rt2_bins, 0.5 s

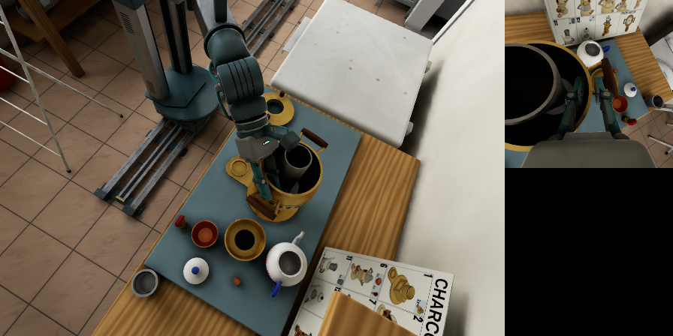R 748 -635 206, 60 -42 -68, -36 -90 24, 18. Camera 746 -832 718, -10 39 -91, 88 47 11

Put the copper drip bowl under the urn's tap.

0 102 147 160 128 128 128 207
